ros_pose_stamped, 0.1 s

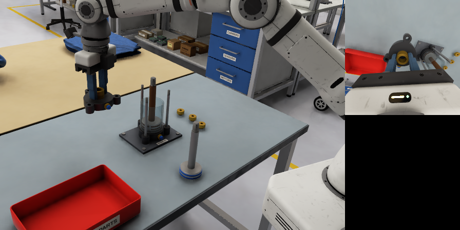R 504 528 189, -1 -1 -100, 61 -79 0, 31. Camera -327 716 611, 77 -39 -50, -41 -91 7
pose: {position: {x: 0.5036, y: 0.5276, z: 0.1894}, orientation: {x: 0.946, y: 0.325, z: -0.004, w: 0.001}}
gripper: {position: 0.0311}

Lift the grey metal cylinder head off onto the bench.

pose: {position: {x: 0.5018, y: 0.5496, z: 0.1321}, orientation: {x: 0.946, y: 0.325, z: -0.002, w: -0.001}}
gripper: {position: 0.0000}
